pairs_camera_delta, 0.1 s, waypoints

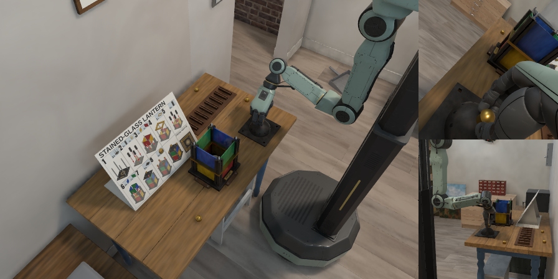R 244 -91 1604, 0 62 79, -60 63 -49, 16, tips 20 36 148, 30 71 150, 8 71 150, -13 50 69. Base. Camera 1285, 1 -61 -79

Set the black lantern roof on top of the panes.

position x=+0 y=-5 z=-5 rotation rx=+0.1 ry=+0.2 rz=+0.7 grip=-15 thumb thumb_x=+1 thumb_y=+16 thumb_z=-5 index index_x=-2 index_y=-8 index_z=-3 middle middle_x=-1 middle_y=-9 middle_z=-4 ring ring_x=+0 ring_y=+0 ring_z=-1
